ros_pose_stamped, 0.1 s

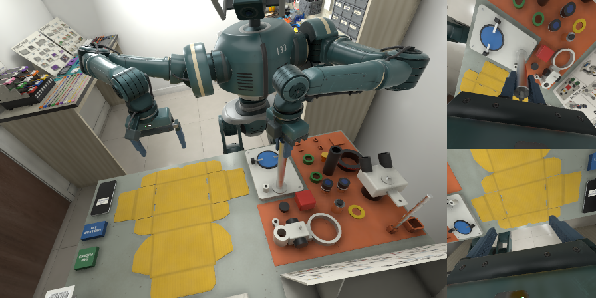R 320 -358 246, 0 0 -100, 0 -100 0, 110. L 394 -19 213, 0 0 -100, 96 30 0, 24. Base. Camera 775 -187 667, -69 0 -73, 15 98 -14
right_pose: {position: {x: 0.3198, y: -0.3584, z: 0.2457}, orientation: {x: -1.000, y: 0.000, z: 0.000, w: 0.000}}
right_gripper: {position: 0.1100}
left_pose: {position: {x: 0.3945, y: -0.0191, z: 0.2129}, orientation: {x: 0.593, y: 0.805, z: 0.000, w: 0.000}}
left_gripper: {position: 0.0244}
base: {forward: 0.0000, left: 0.0000, turn_left: 0.000}

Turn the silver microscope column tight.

right_pose: {position: {x: 0.3199, y: -0.3581, z: 0.2459}, orientation: {x: -1.000, y: 0.000, z: 0.000, w: 0.000}}
left_pose: {position: {x: 0.3949, y: -0.0178, z: 0.2129}, orientation: {x: 0.593, y: 0.805, z: 0.005, w: -0.002}}
left_gripper: {position: 0.0394}
